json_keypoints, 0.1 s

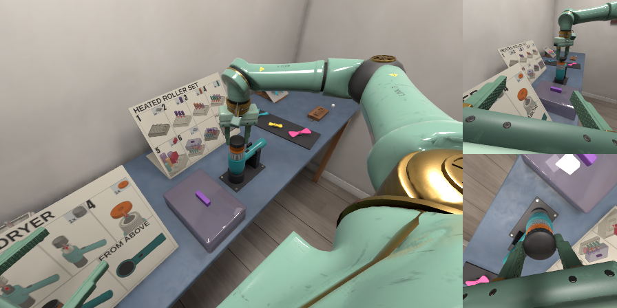R 461 -374 203, 0 1 -100, 54 84 1, 50. L 349 83 291, 51 -85 -13, -85 -48 -23, 110. Base. Camera 99 -52 627, 54 -45 -71, -64 -77 0
{"right": {"points": [460.8, -375.0, 323.2, 442.5, -403.7, 203.0, 480.0, -344.8, 203.5]}, "left": {"points": [287.8, 184.8, 306.8, 293.8, 52.0, 276.1, 404.4, 113.7, 305.4]}, "base": [0.0, 0.0, 0.000]}

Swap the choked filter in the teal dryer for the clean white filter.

{"right": {"points": [461.2, -375.1, 326.5, 445.3, -399.5, 206.3, 477.8, -349.0, 206.8]}, "left": {"points": [287.9, 184.7, 306.9, 293.9, 51.9, 276.2, 404.5, 113.7, 305.5]}}
